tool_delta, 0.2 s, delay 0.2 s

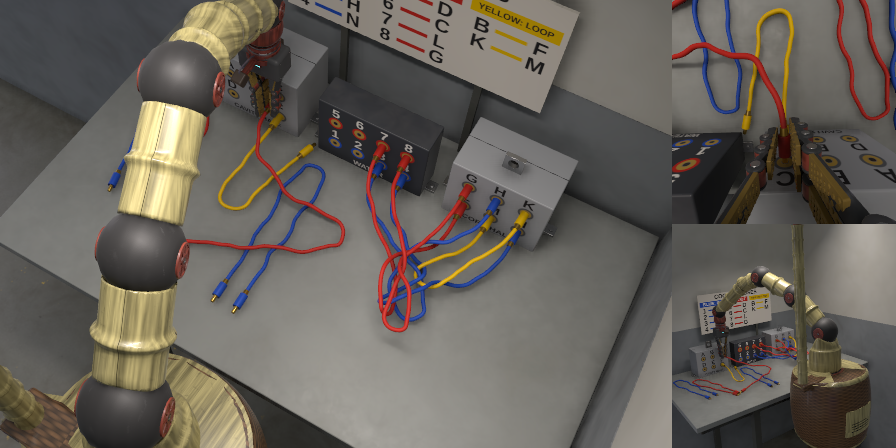R -108 1320 1031, 0 100 0, -87 0 49, 15. Base. Camera 1450, 2 87 50, 100 -2 0

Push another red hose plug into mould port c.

R493500499500500500485 B500500500
